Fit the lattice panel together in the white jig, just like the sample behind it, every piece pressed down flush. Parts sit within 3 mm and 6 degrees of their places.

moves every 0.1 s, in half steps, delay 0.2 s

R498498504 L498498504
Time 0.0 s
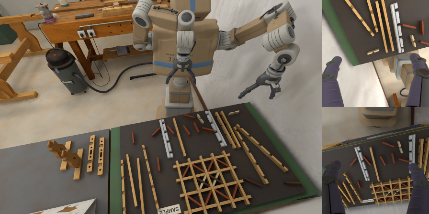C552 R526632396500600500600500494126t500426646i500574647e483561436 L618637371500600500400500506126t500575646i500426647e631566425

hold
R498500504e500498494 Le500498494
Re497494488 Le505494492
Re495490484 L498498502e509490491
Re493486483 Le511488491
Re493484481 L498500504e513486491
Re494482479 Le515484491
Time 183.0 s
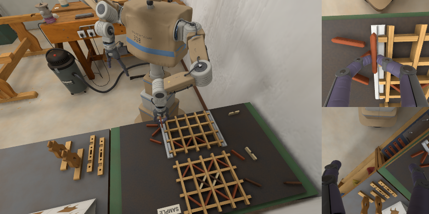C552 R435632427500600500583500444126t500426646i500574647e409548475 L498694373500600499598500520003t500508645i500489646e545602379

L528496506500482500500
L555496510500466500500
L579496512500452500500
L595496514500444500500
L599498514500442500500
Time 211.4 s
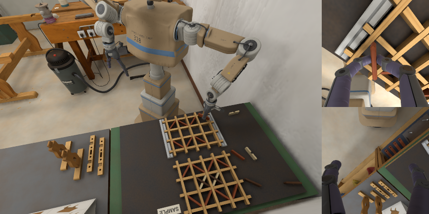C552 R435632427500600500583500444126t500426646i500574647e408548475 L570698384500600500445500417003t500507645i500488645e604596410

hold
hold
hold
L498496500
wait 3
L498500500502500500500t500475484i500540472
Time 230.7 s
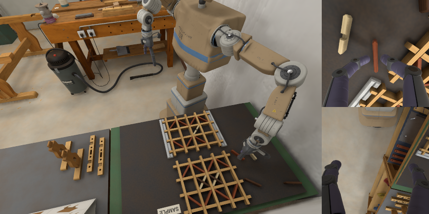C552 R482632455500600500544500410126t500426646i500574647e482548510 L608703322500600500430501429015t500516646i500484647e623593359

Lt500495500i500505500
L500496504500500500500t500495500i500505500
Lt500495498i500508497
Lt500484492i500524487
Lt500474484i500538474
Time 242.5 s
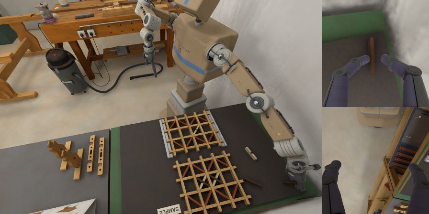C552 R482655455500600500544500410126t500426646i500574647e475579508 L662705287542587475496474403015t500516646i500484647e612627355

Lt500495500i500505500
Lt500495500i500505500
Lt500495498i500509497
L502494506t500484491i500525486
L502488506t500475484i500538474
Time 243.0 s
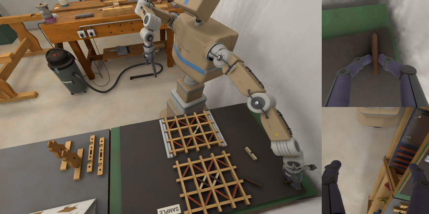C552 R482655455500600500544500410126t500426646i500574647e475579508 L662707287541588475497474403007t500511647i500488648e613627355

L500476506t500473482i500541470
L500462506t500473483
L499458508t500474484
L501468508i500541471
hold
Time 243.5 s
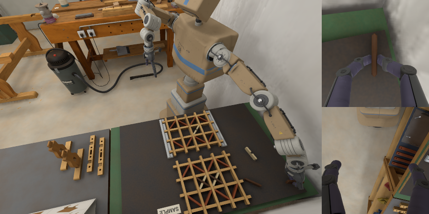C552 R482655455500600500544500410126t500426646i500574647e475579508 L662700287541588475496474404003t500508644i500489646e615622355

hold
hold
hold
hold
R502494504 L499492508
R502482502e506484494 L499480508e492494497
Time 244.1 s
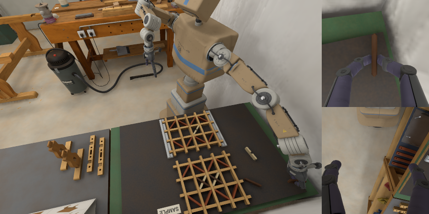C552 R482655455500600500544500410126t500426646i500574647e475579508 L662699287541588475496474403003t500508644i500489646e615621355

R502464502e506466494 L500466506e490482497
R500450504e506454494 L500450506e492468497
R502446506e508452495 L499444508e496460500
R502446504e508452495 L499444508e496460500
R502452502e506456494 L499450508e494464500
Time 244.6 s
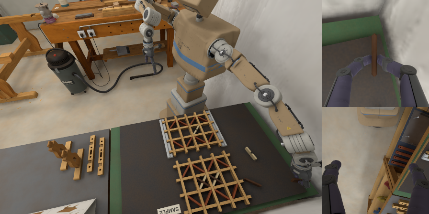C552 R481647455500600500544500410126t500426646i500574647e476573508 L662691287541588475496474403003t500508644i500489646e615616355

R502456502e506458494 L499454508e494464500
R502458504e504460494 L499454508e496464500
R502462504e504462494 L499458508e494468500
R500470504e500468494 L499470508e492476499
L499486508e492492499
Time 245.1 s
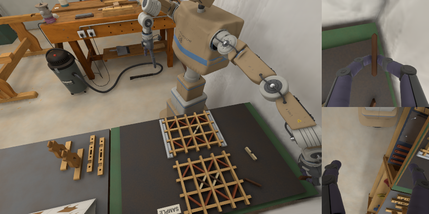C552 R482633455500600500544500410126t500426646i500574647e477559508 L662678287541588475497474403003t500508644i500489646e614603355

Lt500475485i500541470
hold
hold
hold
L494498526500490502500e516480503
L482502545502476506500e527464508
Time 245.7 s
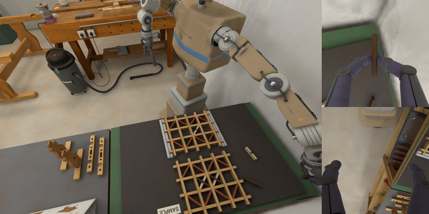C552 R481632455500600500544500410126t500426646i500574647e476557508 L662677287541588475497474403003t500509644i500489646e613601355

Re504500496 L464504573503458510500e527452510
L444510598507444515500
L427514615509434517500
L417516616509430517500
L407518615509426515500
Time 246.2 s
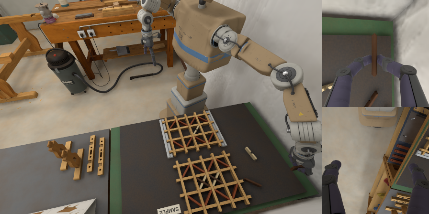C552 R481632455500600500544500410126t500426646i500574647e476557508 L653679303539592492531478408003t500509644i500489646e622589358

L399518614511426515500
L393520608511426515500
L390520600511426515500
L384520591511426513500
L381520585511426513500
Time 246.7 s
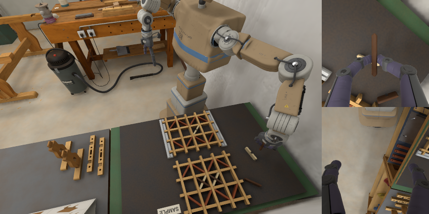C552 R481632455500600500544500410126t500426646i500574647e476557508 L627685332524595519584490446003t500508644i500489646e625586360

L378520577509426511500
L374520570509424511500
L375520560509424511500t500475486i500542469
L375518554509424509500
L380516545509426507500
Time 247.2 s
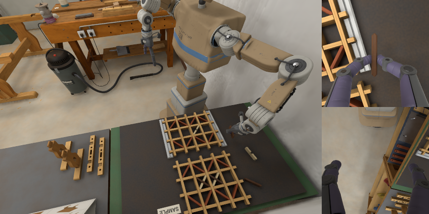C552 R481632455500600500544500410126t500426646i500574647e477557508 L595691353497594533600500510003t500509644i500489646e625589360

L383514535508426507500
L392512526508426507500
L406512517506432504500
L431514509504448504500
L458512505502466502500
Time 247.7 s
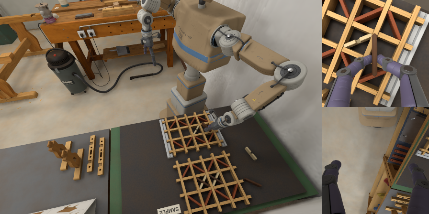C552 R481632455500600500544500410126t500426646i500574647e477557508 L567696362474592530576501565003t500509645i500489646e622592358

L480506502502482502500
L494500502
hold
hold
L502500502498496502500
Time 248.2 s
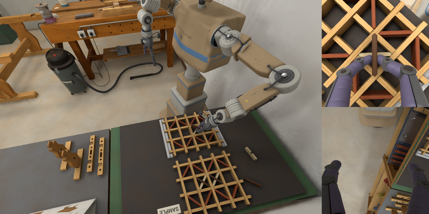C552 R481632455500600500544500410126t500426646i500574647e477557508 L556698363465591523555500583003t500509645i500489646e619595357

L504502500496494500500
L504504502494496494500
L500504506493498489500
L498504504495500492500
L500506502
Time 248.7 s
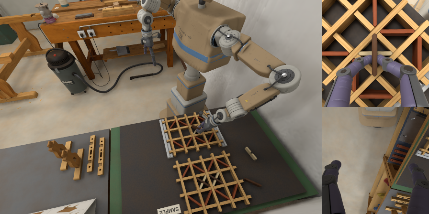C552 R482632455500600500544500410126t500426646i500574647e477557508 L557700362466592520553501585003t500509645i500489646e619595357

L498506504
L498504506
L500508504502500504500
R502498504 L502514502505500508500
hold
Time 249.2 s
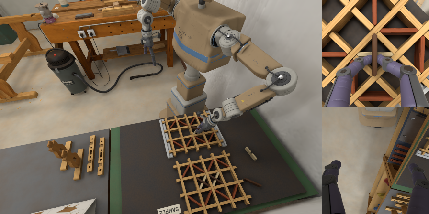C552 R481632455500600500544500410126t500426646i500574647e477557508 L556702363469593518553501585003t500509645i500489646e617597356

hold
L500504502t500473483i500540472
hold
Lt500479489i500532481
L500500502t500493497i500512495
L500498502t500501500i500499500
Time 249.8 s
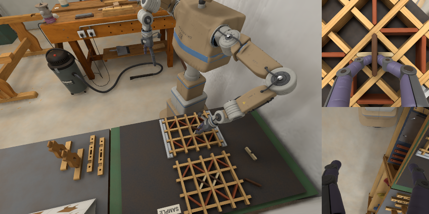C552 R482632455500600500544500410126t500426646i500574647e477557508 L556703363466592521553501585004t500509645i500489646e617597356

L500498502t500503500i500497500
L500494502498502500500t500505500i500495500
L500480504494510502500t500518500i500483500
L500466504488522501500t500520500i500483500
L498466506480542498500t500513500i500488500
L496472506472560498500t500504501
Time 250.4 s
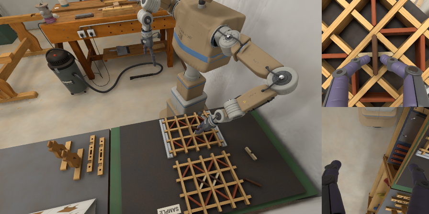C552 R481632455500600500544500410126t500426646i500574647e477557508 L556700363467592519559504581034t500526645i500476646e619595357

L494484506470570496500
L494492506471574492500
L493496508473576490500
L493498508475576490500
L496498506477576488500
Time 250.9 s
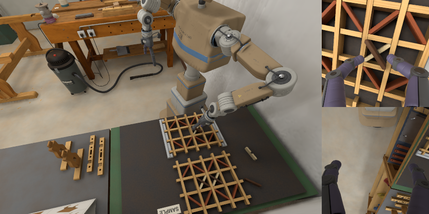C552 R481632455500600500544500410126t500426646i500574647e477557508 L555696363480597512593515534042t500530646i500471646e615597355

L496496506479576486500
L498496506483574487500e447514488
L498498504485570487500
L498500504491554489500
L500506504495534492500
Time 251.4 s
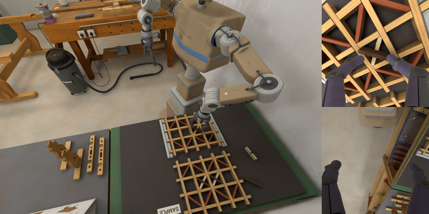C552 R481632455500600500544500410126t500426646i500574647e477557508 L554696364495600503593505464042t500530646i500471646e604601352

L500512502496516496500
L502516504
L502520504i500500501
L504528502t500499500
L504530502
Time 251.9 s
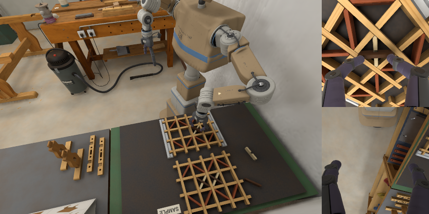C552 R482632455500600500544500410126t500426646i500574647e477557508 L554699364500600499583499444042t500530646i500472645e598604351

L504530502t500495499i500504500
L504522502t500492498i500510498
L504508502
L502486504t500492499i500510499
L498462506t500495500i500504500
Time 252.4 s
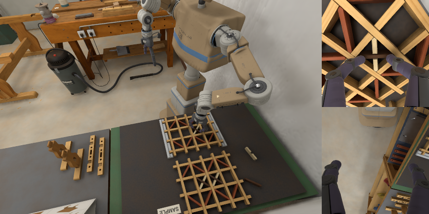C552 R482632455500600500544500410126t500426646i500574647e477557508 L554703364501600499583499444036t500528645i500475644e597605351

L500462504t500506502i500491503
hold
Li500491502
hold
L504496502t500495500i500505500
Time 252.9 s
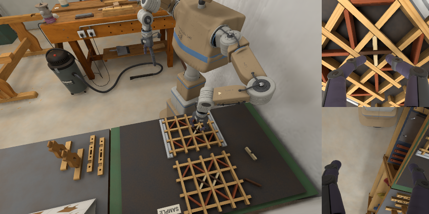C552 R481632455500600500544500410126t500426646i500574647e477557508 L554698364500600499583499444038t500529646i500474646e598603351

L514492497500494500500i500505500
L531488486500486500500t500495500i500505500
L558488470500476500500t500495500i500505500
L582494456500468500500t500497499i500504499
L600496448500462500500t500488496i500518494
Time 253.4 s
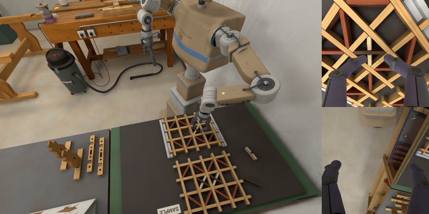C552 R481632455500600500544500410126t500426646i500574647e477557508 L560696360501600499588499453029t500523646i500477647e606601352

L611496443500458500500t500495499i500507498
L613496441500458502500t500488496i500516494
L613496439500460502500t500504502i500493503
L611496441500460500500e546478530
L611496441500460500500
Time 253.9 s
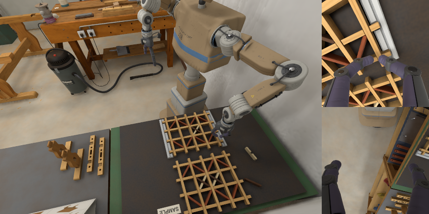C552 R482632455500600500544500410126t500426646i500574647e477557508 L586696346500600500599500484004t500512643i500492642e623592359

L611498443498460500500t500503501i500495502
L613498443498458498500
L605508446500460500500
L594518451500462500500
L569518463498472498500
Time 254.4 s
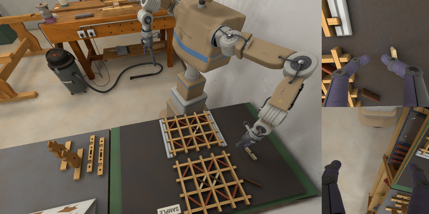C552 R482632455500600500544500410126t500426646i500574647e476557508 L618697328500600501597500526021t500519646i500481647e632587365

L542512477498484498500
L521506492498492500500
hold
hold
hold
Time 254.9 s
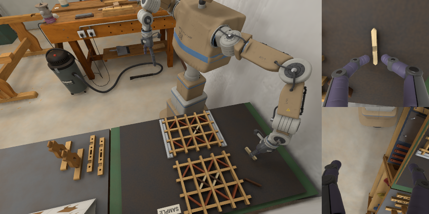C552 R481632455500600500544500410126t500426646i500574647e476557508 L628701322500600500592500540021t500519646i500481647e629590363

L498516502t500496500i500505500
L498534504498500500500
L498526504t500496500i500506500
Lt500496500i500506500
Lt500496500i500506500
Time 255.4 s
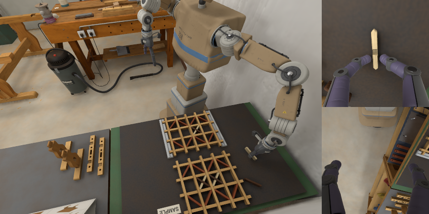C552 R482632455500600500544500410126t500426646i500574647e476557508 L628706322500600500592500539014t500516646i500485647e628592361

Lt500496500i500506499
Lt500499500i500502499
Lt500489495i500518491
L500488502t500478488i500532480
L502476502t500471482i500540470
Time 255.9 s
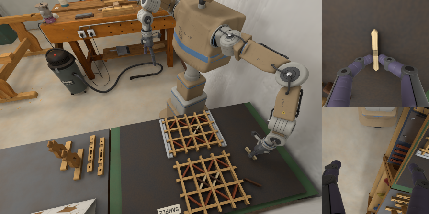C552 R482632455500600500544500410126t500426646i500574647e476557508 L628706322500600499592500540006t500512646i500490647e627593361

L502462504i500539472
L500454504i500539472
L485452509500504500500t500473484
L469458516500512500500e513488511
L438472525500520500500e508496507
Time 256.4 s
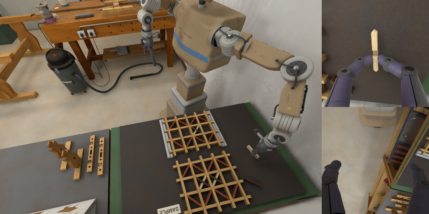C552 R482632455500600500544500410126t500426646i500574647e476557508 L628698322500600499592500539003t500511645i500491646e630589364

L411484535500528500500
L392492542502534498500
L384496545502536500500
L378498549500536500500
L378498549500536500500
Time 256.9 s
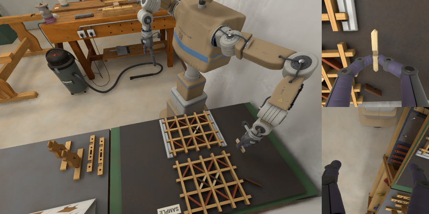C552 R481632455500600500544500410126t500426646i500574647e477557508 L606693330501600499599499517003t500511645i500491646e632587365

L380498549502534500500
L378498549502536502500
L378498549500536502500
L378498547500536500500
L380498547500534500500
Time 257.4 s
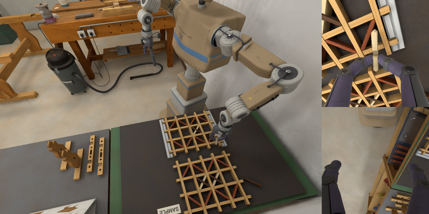C552 R481632455500600500544500410126t500426646i500574647e477557508 L574694342500600500599500483003t500511645i500491646e619594357

L382498547500534500500e393530478
L390504546500534500500e391528487
L401508538500532500500e398526496
L429514531502524500500
L456512519500516502500
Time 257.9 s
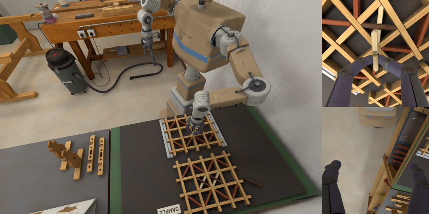C552 R481632455500600500544500410126t500426646i500574647e477557508 L540695355501600500587499451003t500511645i500491646e588605351

L481506511
hold
hold
hold
L506502504491502509500
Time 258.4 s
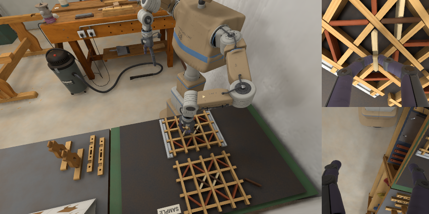C552 R482632455500600500544500410126t500426646i500574647e477557508 L534698357500600500583500445003t500511645i500491646e582607351

L507506509485502517500
L507506509489502513500
L504506504
L502506504500500502500
L502504506502500500500
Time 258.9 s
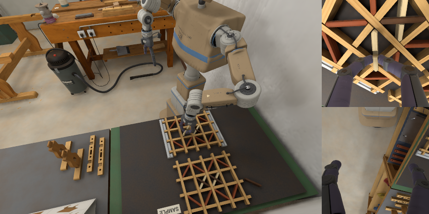C552 R482632455500600500544500410126t500426646i500574647e477557508 L535700358492599493582502443003t500511645i500491646e587607351

L502510502508500495500
L498516498517500489500
L500514500513500491500
hold
hold
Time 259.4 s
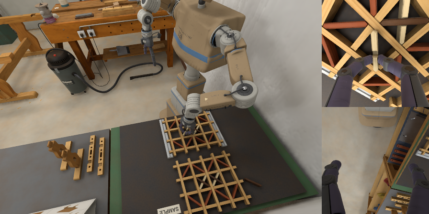C552 R481632455500600500544500410126t500426646i500574647e477557508 L535703358497600501583503444003t500510645i500491646e584609351

hold
L502498502t500486493i500522489
L502496502t500499500i500501500
Lt500502500i500498500
L502494502500502500500t500504500i500496500
L502482504500514500500t500511500i500489500
L502468504498530500500t500519500i500480499
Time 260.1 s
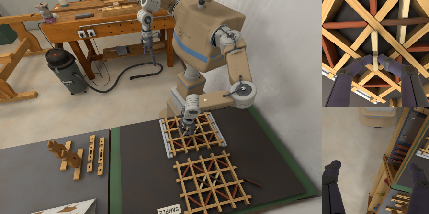C552 R482632455500600500544500410126t500426646i500574647e477557508 L535703358497600501583503444008t500513645i500488646e584609351

L504468506498552500500t500513501i500484500
L503478508496574498500i500491500
L505488510496588498500
L505494510498592498500
L505496508498594498500
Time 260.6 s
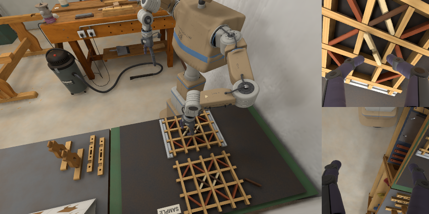C552 R482632455500600500544500410126t500426646i500574647e477557508 L535697359498600500550501414042t500529646i500471646e585606351

L505498508498594498500e490492499
L505498508498592498500
L503496508498584500500
L504500506498564500500
L504506504500542500500
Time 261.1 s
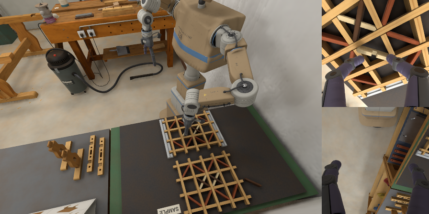C552 R482632455500600500544500410126t500426646i500574647e477557508 L537697360500600500469500405042t500529646i500471646e583605351

L502514504500520498500
L502520502
L502526504t500501500
L502530502
L502522502i500500501
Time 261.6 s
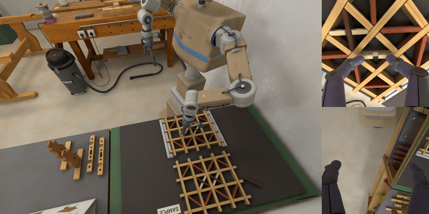C552 R482632455500600500544500410126t500426646i500574647e477557508 L537701361501600500444500417041t500529646i500471646e582606351

L502506502t500501501
L502484502500500500500t500498500i500503500
L502464502t500493499i500510499
L502464504t500501500i500500501
Li500497501
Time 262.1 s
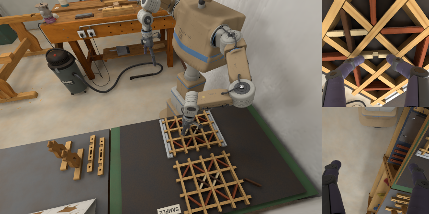C552 R481632455500600500544500410126t500426646i500574647e477557508 L537700360501600500444500417036t500527645i500474646e583606351

Li500495501
hold
L502496500t500494500i500505500
L511492493t500490500i500505500
L524486482498498502500t500496500i500505500
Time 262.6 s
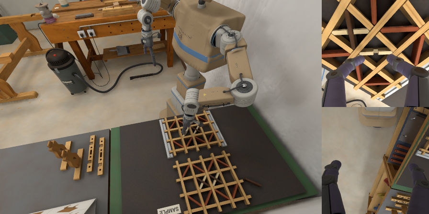C552 R481632455500600500544500410126t500426646i500574647e477557508 L537698361501600500444500417041t500529646i500472647e583605351

L545488461496498504500t500496500i500505500
L567494443494496504500t500500501i500502500
L580498432492496503500t500492498i500510497
L586498425492496503500t500498500i500503500
L588496423492496503500t500492497i500512496
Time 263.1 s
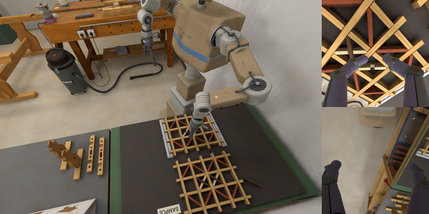C552 R482632455500600500544500410126t500426646i500574647e477557508 L548696350499600497446496416027t500522646i500478647e594602350

L588496423492496505500t500502501i500498501
L588496421492496505500
L588496423492496503500
L588496423492496503500
L590496423492496505500
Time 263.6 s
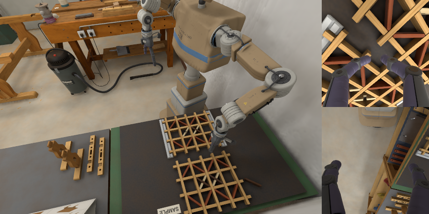C552 R482632455500600500544500410126t500426646i500574647e476557508 L573696326495599489450488414021t500519646i500482646e616596355

L590496423492496505500
L588496423492496505500
L588496423490496505500
L588498423490496503500
L582504430492496503500
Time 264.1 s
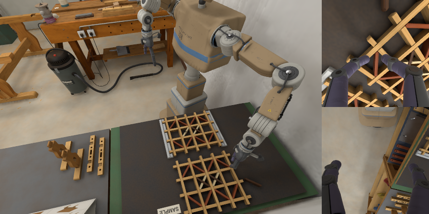C552 R482632455500600500544500410126t500426646i500574647e476557508 L594696307491598483453481414022t500519646i500481646e621593358

L571510437494496504500
L554512454494496504500
L532510474
L517504489
hold
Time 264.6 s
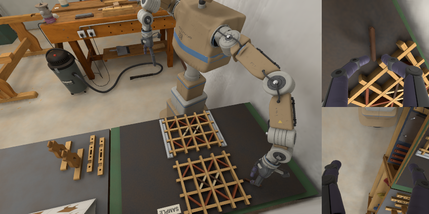C552 R481632455500600500544500410126t500426646i500574647e476557508 L612699290488597478456475414022t500520646i500481646e616599356

hold
hold
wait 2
L500496506
hold
hold
